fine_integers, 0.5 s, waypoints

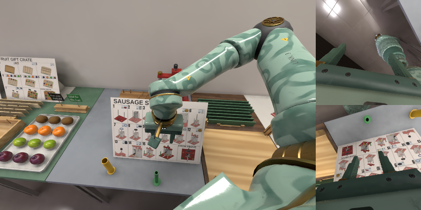R 321 -178 222, 5 -3 -100, 57 82 0, 50. L 301 442 342, 1 0 -100, 0 -100 0, 110. Base. Camera 116 -41 626, 63 -36 -69, -49 -87 0
32087,-17790,22217,9168,29518,-168,5038,30051,44243,34231,31380,-8,83,11000,0,0,0

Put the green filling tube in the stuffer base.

26803,-12217,16053,9295,29901,269,5038,30062,44251,34277,31421,20,-16,11000,-47,-16,-5
